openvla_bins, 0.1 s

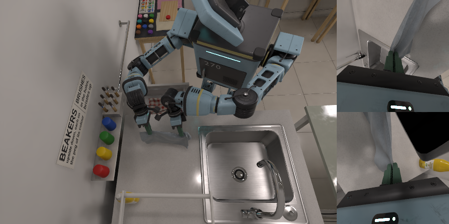R -96 102 978, 26 81 52, -5 55 -83, 3. L 65 107 954, 27 81 51, 6 -54 84, 3. Base. Camera 1975, -11 -44 -89

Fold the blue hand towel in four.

128 134 124 126 128 128 8 129 134 125 127 129 127 8 128 128 128
